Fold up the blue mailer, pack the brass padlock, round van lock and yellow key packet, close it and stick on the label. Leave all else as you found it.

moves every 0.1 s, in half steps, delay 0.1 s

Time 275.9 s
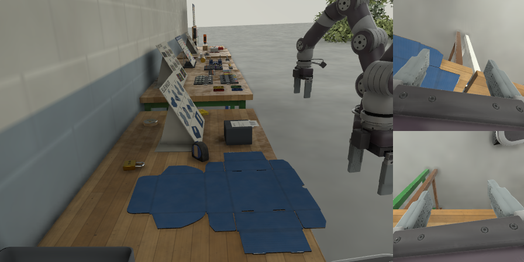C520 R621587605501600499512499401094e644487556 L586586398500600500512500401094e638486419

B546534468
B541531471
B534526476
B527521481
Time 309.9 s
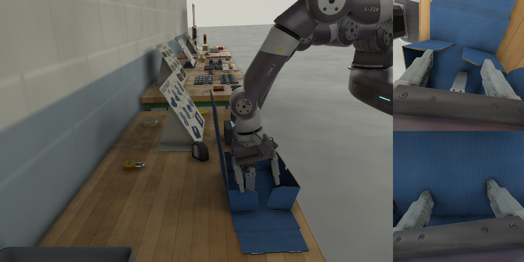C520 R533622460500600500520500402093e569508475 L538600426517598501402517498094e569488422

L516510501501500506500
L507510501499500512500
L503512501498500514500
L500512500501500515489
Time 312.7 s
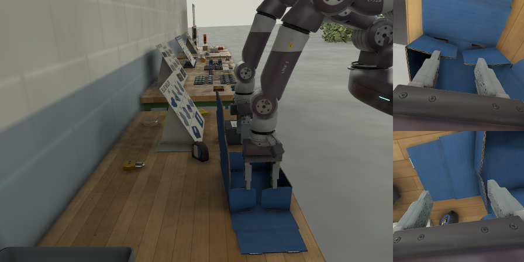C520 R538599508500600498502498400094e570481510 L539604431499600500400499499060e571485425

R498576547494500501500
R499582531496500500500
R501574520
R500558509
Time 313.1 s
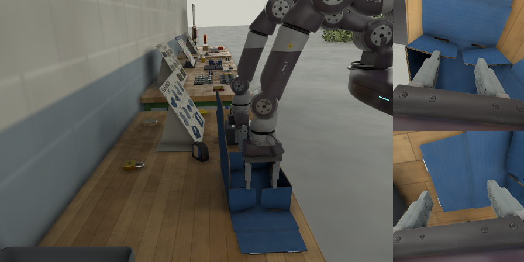C520 R538615517501600494502494400094e565496517 L539604431499600500400499498060e571485425

R499538503
R500522500
R499510498
hold
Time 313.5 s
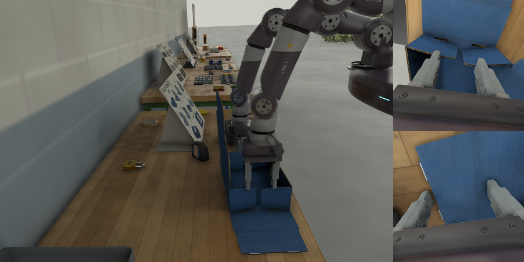C520 R538622518500600494502494400094e565501517 L538604431499600500400499499060e571485425

hold
R505504493 L498520496
R510500489 L498522496
R509500487
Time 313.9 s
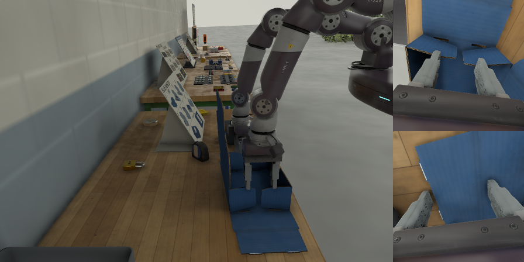C520 R538622518500600495502495400094e565501517 L538604431499600500400499499059e571486425

R503500488
R499500489
R497500490
R499496489
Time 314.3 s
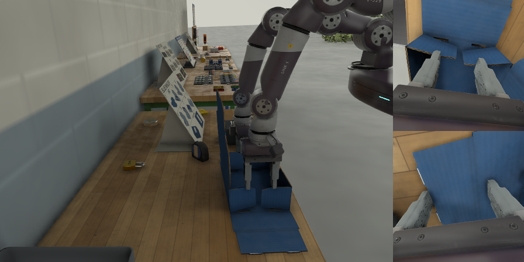C520 R539622517500600495502495400094e565500516 L538604431499600500400499499059e571486425

R499490489
R498480492
R498472492 L503520496
R498466487
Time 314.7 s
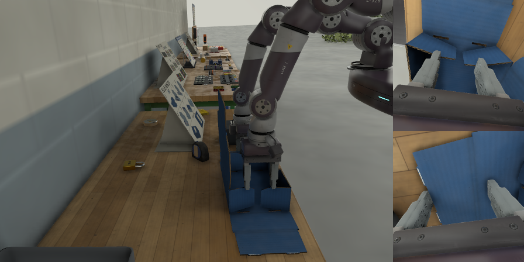C520 R539619516500600495502495400094e565496515 L538604431499600500400499499059e571486425

R500464482
R501464475
R500466473
R498478492
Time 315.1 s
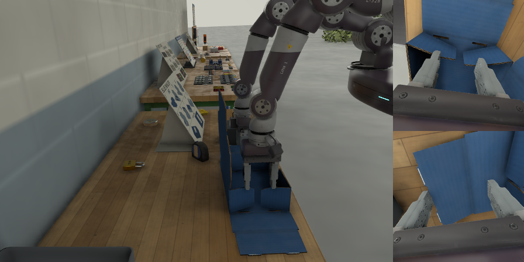C520 R539611513500600495502495400094e567489512 L538604431499600500400499499059e571486425

R498494514
R499518525 L502520495499498498500
R499538525496500500500
R500546513494500501500
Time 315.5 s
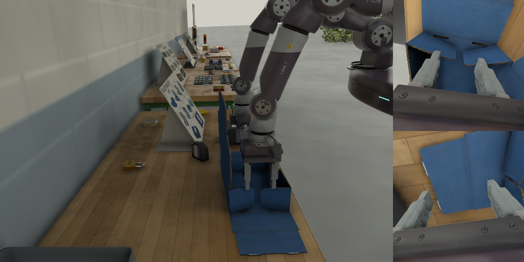C520 R539613516500600494502494400094e566493517 L538604431499600500400499498059e571486425

R499544503494500501500
R499524498
R499506498498500501500
hold
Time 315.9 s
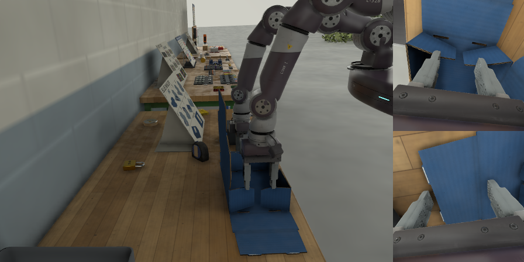C520 R539620518500599490502490401094e565499519 L538604431499600500400499498059e571486425

hold
hold
hold
R500500496
R500498496
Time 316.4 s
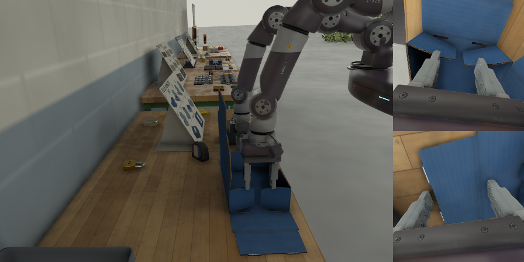C520 R539620518500599489502489401094e566499519 L538604431499600500400499498059e571486425

R500498496
hold
hold
hold
R496506495506500499500 L503520492
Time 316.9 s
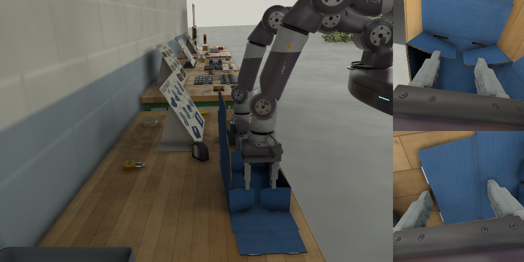C520 R539620517500599489502489401094e566499519 L538604431499600500400499498059e571486425

R494512492509500500500 L504520489
R495508489507500501500 L503522488
R498500486503500501500 L503522488
R499492489496500500500 L503522488
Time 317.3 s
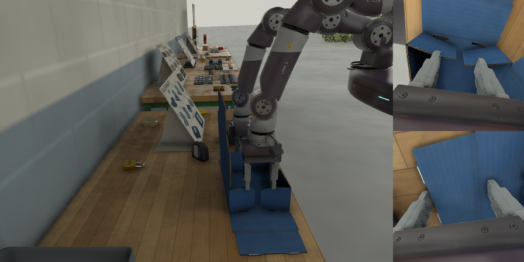C520 R538622516500600494502494400094e565500516 L538604431499600500400499498059e571486425

R499484494488500499500
R499478494484500499500
R499474494482500500500
R500470491479500499500
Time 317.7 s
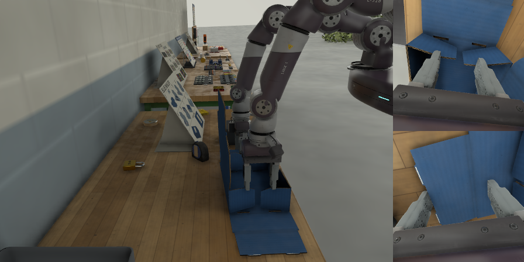C520 R538618515500599485502485401094e566498518 L538604430499600500400499498059e571486424

R501464488478500500500
R500462482482500500500
R500462476491500500500
R501466464500500500500
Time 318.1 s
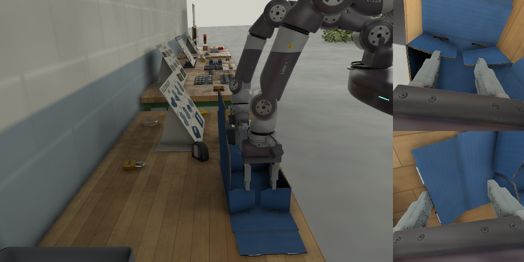C520 R538610513500596471502471404094e568493523 L538604430499600500400499498059e571486424

R502474457506500499500
R501488469506498499500
R499496485
hold
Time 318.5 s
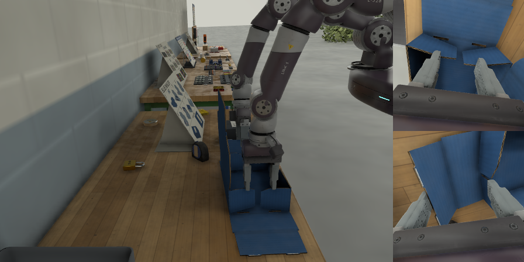C520 R539605507500597475502475403094e569487517 L538604430499600500400499498059e571486424

hold
R499498465
R499498432502500499500
R499512423508500498500 L504522494
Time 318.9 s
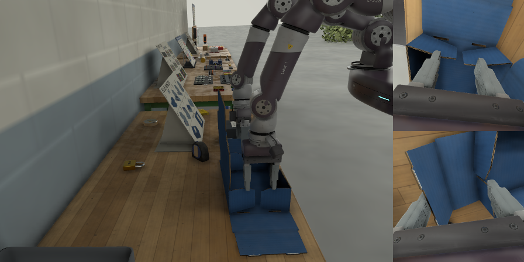C520 R538605500500597475502475403094e568487512 L538604430499600500400499498059e571486424

R500528429512500501500
R500546440513500500500
R500556453515500499500
R501548469512500501500
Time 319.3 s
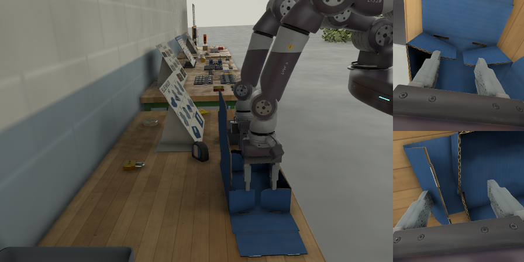C520 R539614488501599487502487401094e566493498 L538604430499600500400499498059e571486424

R500530487505500502500
R499502512496500500500
R498482532491500500500
R498480547498500501500
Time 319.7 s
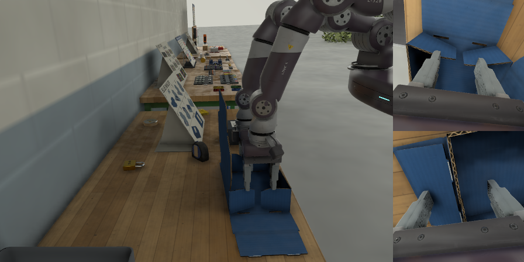C520 R539615489500599486502486401094e566495500 L538604430499600500400499498059e571486424

R498492552506500499500
R498514538511500499500
R497532521512500501500
R498536510509500500500
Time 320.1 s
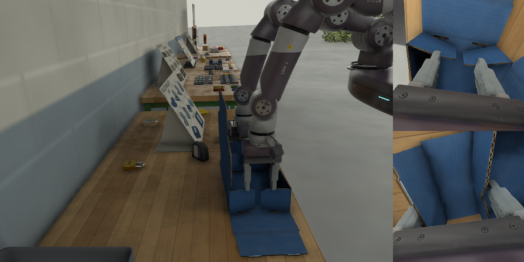C520 R538618498500600492502492400094e565496503 L538604430499600500400499498059e571486424

R500528500
R499514494
R500502491
R501498488
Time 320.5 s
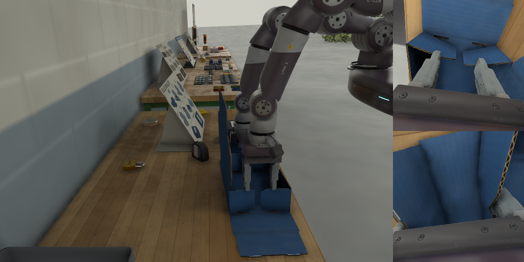C520 R538622498501600494502494400094e565500502 L538604430499600500400499498059e571486424

R500500487
hold
hold
hold
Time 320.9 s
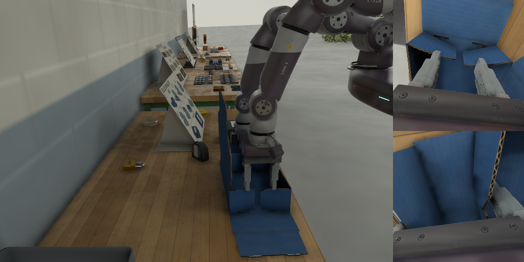C520 R538622496501600494502494400094e565500501 L538604430499600500400499498059e571486424

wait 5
R500500496 L505522496
R499500494
R500498491
hold
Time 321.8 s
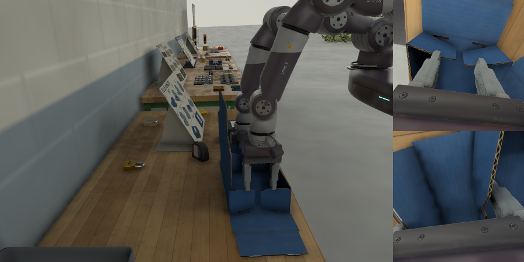C520 R538622496501600494502494400094e565500501 L538604430499600500400499498059e571486424

R500500496
hold
hold
R500498496
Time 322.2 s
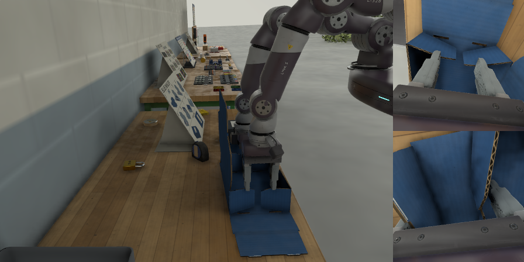C520 R538622495500600494502494400094e565500500 L538604430499600500400499498059e571486424

R499496494
R499492494496500500500
R499486494491500500500
R499476494487500500500
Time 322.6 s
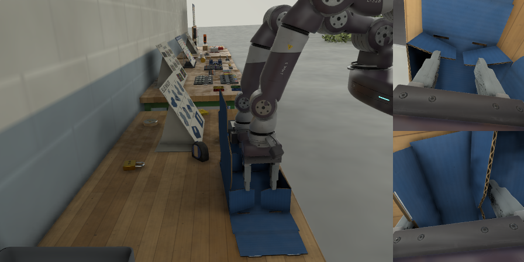C520 R538621495500600492502492400094e565499501 L538604430499600500400499498059e571486425

R501468493480500501500 L504522494
R502460490477500502500
R501456484474500501500 L504522494501500497497
R500460473479500501500
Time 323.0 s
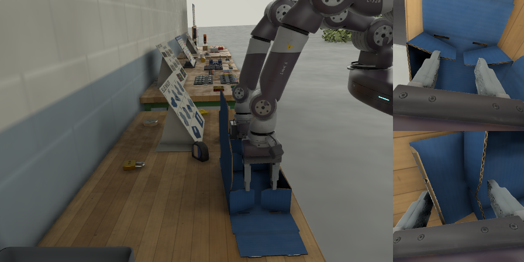C520 R538612494499596474502474404094e567493508 L538604430500600500400500498059e571486424

R499500498502500499500 L499500498
hold
L499502498
L502502499500500500503
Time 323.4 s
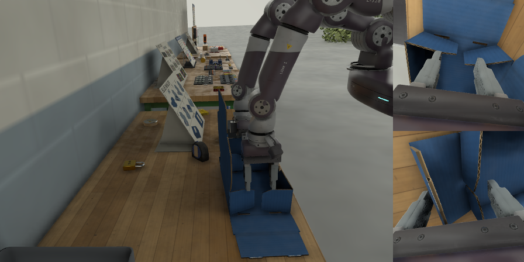C520 R538612493500597474502474403094e567493508 L538604429501600500400501498056e571485424

R504500500
hold
L502504499500500500500
L502504499500500500507
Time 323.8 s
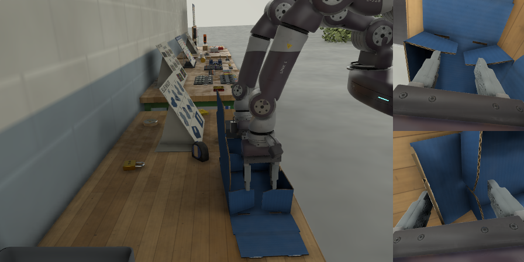C520 R538612493500597474502474403094e567493508 L538603429500600500400500498059e571485424

L506502499501500493500
L512504497501500484507
L511502495501500484500
L508504489500498487500
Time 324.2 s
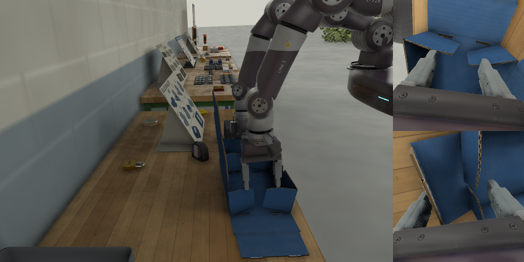C520 R538612493500597474502475403094e567493508 L540602429508600500400508499073e570486424

L508504485
L507506483
L505506487499500503500
L501508493500500509497
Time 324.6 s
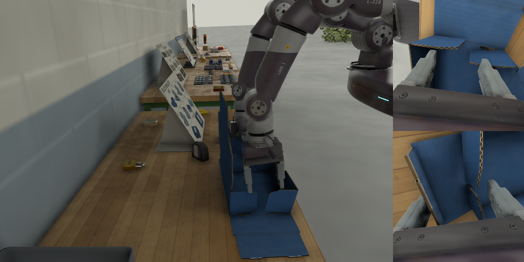C520 R538612493500597475502475403094e567493508 L541603427510599500401510498072e570486422

L498508496501500511500
L497508499499500507496
L497508499500498504500
L499508498500500504497
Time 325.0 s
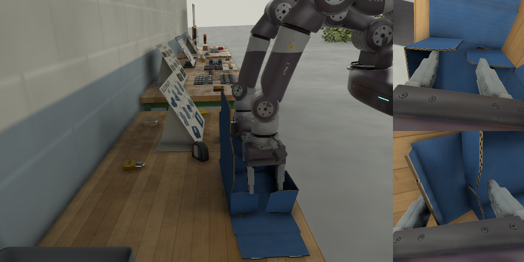C520 R538612493500597475502475403094e567493508 L541604426503600500400503498065e571485422

L498510496499500503500
L499512498501500502500
hold
hold
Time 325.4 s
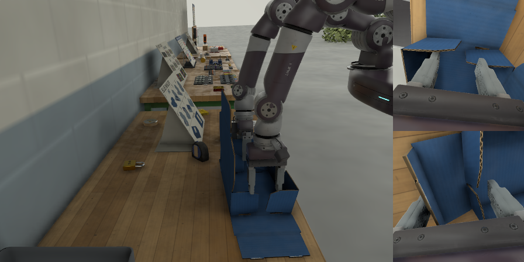C520 R538612493499597475502475403094e567493508 L541604426499600500400499499061e571485422

L499510498
hold
L499510498498500496506
L501504497499498485500
L503498496500498471506
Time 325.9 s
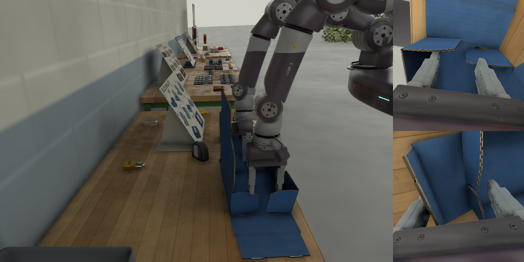C520 R538612493499597475502475403094e567493508 L540604426500600500400500498067e571486422

L507494497501500471500
L507494497501500475508
L510496497500498482500
L509500500501500488500
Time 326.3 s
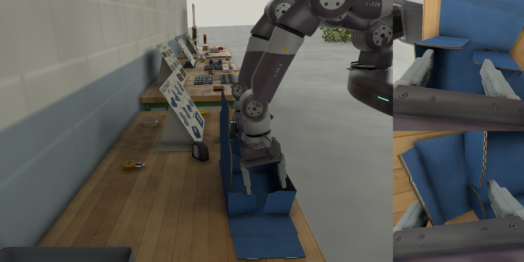C520 R538612493500597475502475403094e567493508 L541602426517598500402517498081e569488421

L509502500501500493500
hold
hold
R502508504504500500500 L505502496500510496500
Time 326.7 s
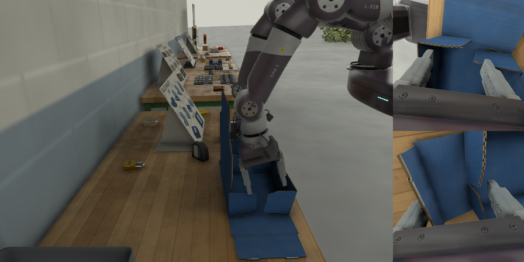C520 R538612493500597475502475403094e567493508 L542602426521598501402521498081e569488421

R502520508511502499500 L502502490500520496497
R501524506511502499500 L499504489499524498500
R501524502509500500500 L500504491500522500500
R502524499509500500500 L498506496501514506500
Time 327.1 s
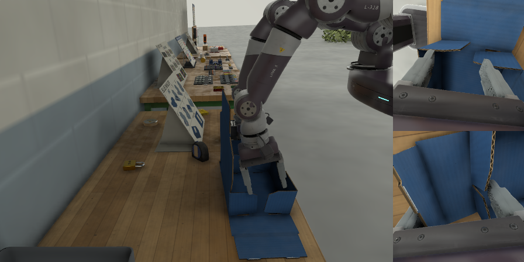C520 R538616495500598480501480402094e566495506 L542602424522598498403522509078e569489421

R501524497510500502500 L499510498502506514494
R501514497 L497512499503500516500
L496510500502496514495
L493508503501492511500
